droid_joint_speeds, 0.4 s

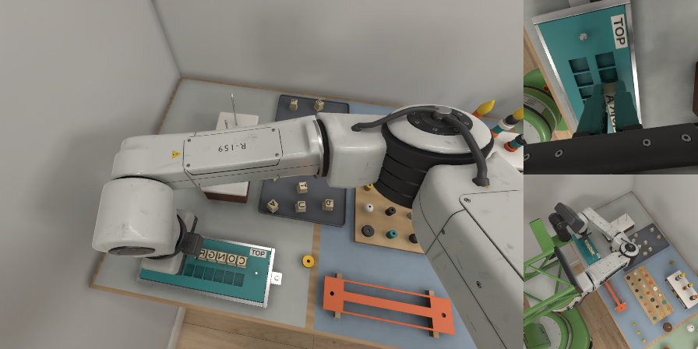R joints -3 69 -99 101 -113 86 16, 550 363 851, 0 1 -100, 100 1 0, 15. Torso joints 451. Base. Head 11 64. Camera 503 207 1350, 43 8 -90, 19 -98 0

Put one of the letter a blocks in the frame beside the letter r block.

[0.01, 0.01, 0.01, 0.02, 0.02, 0.01, 0.01, 0.92, 0.000, 0.000, 0.000, 0.000, 0.00, 0.00]
